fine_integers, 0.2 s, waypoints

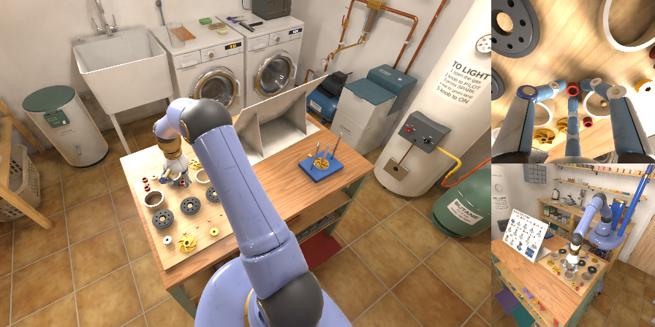R 609 62 24, 0 1 -100, 96 28 0, 28, tips 0 -22 147, 19 11 147, -19 11 147. Base. Head -29 49. Camera 9 114 754, 58 -32 -75, -48 -88 0
60898,6199,2374,-18779,-25118,-62,2792,0,-2199,14698,1909,1117,14677,-1901,1062,14667,0,0,0,-4989,8491

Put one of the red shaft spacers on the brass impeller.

60992,6218,2437,-18812,-25124,-60,281,0,-1260,14704,1195,688,14692,-1186,685,14679,17,7,-1,-4956,8490
